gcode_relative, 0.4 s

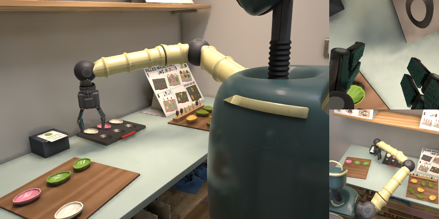R 795 -89 113, 1 -1 -100, -68 -74 0, 70. Base. Camera -108 654 514, 56 -78 -29, -82 -57 -5

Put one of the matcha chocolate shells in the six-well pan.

G91 G1 X-49.4 Y91.2 Z-8.9 A0.3 B0.2 C-13.4 S70.3
